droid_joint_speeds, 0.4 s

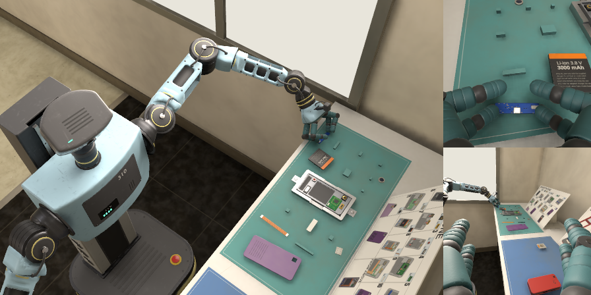R joints 23 57 31 98 -43 93 -132, 391 -335 289, 27 96 -7, 96 -26 10, 112, tips 19 -66 131, 19 66 131, -19 66 131, -19 -66 131. L joints 58 105 -70 86 -49 39 -135, 476 603 17, 73 -11 -67, -15 -99 0, 22, tips 19 20 109, 19 -18 108, -19 -29 113, -19 29 113. Torso joints 521. Base. Camera 763 -325 1290, -36 45 -82, 80 59 -3

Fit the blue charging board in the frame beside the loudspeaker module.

[0.00, 0.00, 0.00, 0.00, 0.00, 0.00, 0.00, 0.00, 0.000, 0.000, 0.000, 0.000, 0.000, 0.000, 0.000, 0.000, 0.000, 0.000, 0.000, 0.000, -0.01, 0.01, 0.03, 0.03, -0.03, 0.01, 0.04, 0.70, 0.000, 0.026, 0.010, 0.000, -0.039, 0.019, 0.000, -0.035, 0.010, 0.000, 0.032, 0.010, 0.000, 0.000, 0.000, 0.000]
